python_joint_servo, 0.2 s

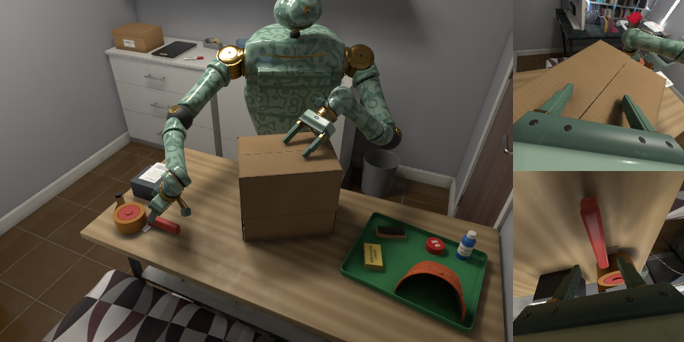R joints 71 37 -68 53 89 -125 -9, 549 -462 67, -20 -47 -86, 92 -40 0, 65. L joints 51 21 -39 126 73 -93 43, 478 -4 289, 51 -68 -53, -80 -59 0, 88. Torso joints 328. Base. Camera 1455 -67 919, -80 -5 -60, -5 100 -2
right.servo_j([1.232, 0.637, -1.185, 0.928, 1.555, -2.187, -0.152])
right.gripper.move(0.065)
left.servo_j([0.889, 0.374, -0.683, 2.206, 1.282, -1.628, 0.745])
left.gripper.move(0.088)
torso.move(0.328)
base.move(0.000, 0.000, 0.000)

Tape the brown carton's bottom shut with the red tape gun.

right.servo_j([1.210, 0.598, -1.190, 0.817, 1.452, -2.047, -0.268])
left.servo_j([0.890, 0.371, -0.688, 2.196, 1.283, -1.631, 0.745])
